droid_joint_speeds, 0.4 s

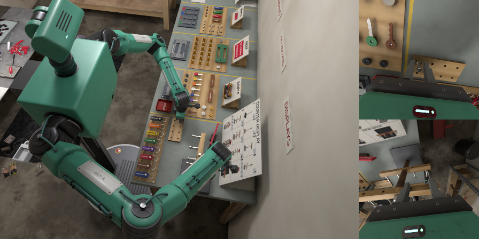R joints 101 29 -118 91 110 -74 -126, 584 -146 285, -21 0 -98, 1 -100 0, 50. L joints 30 49 -67 109 47 -78 -123, 428 248 38, 0 0 -100, 0 -100 0, 24. Torso joints 829. Base. Camera 538 -515 1299, -8 51 -85, 99 17 1

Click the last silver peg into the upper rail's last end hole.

[0.00, 0.00, 0.00, 0.00, 0.00, 0.00, 0.00, 0.54, 0.00, -0.01, -0.01, -0.01, -0.01, -0.02, 0.00, 1.00, 0.000, 0.000, 0.000, 0.000]
